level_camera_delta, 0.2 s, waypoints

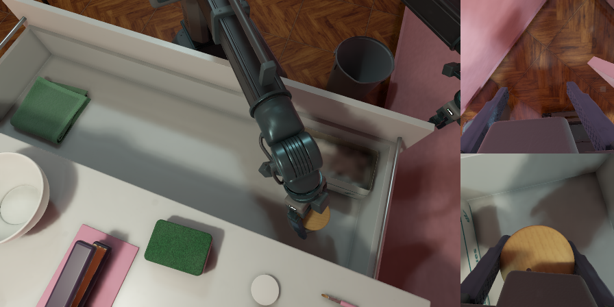R 182 630 91, 33 90 -28, -64 0 -77, 73. L 508 654 319, 0 100 0, -91 0 -41, 80. Camera 707, 0 93 37, 100 0 0

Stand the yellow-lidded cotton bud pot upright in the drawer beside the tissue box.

R473500520500496500498 L500500500500500500500
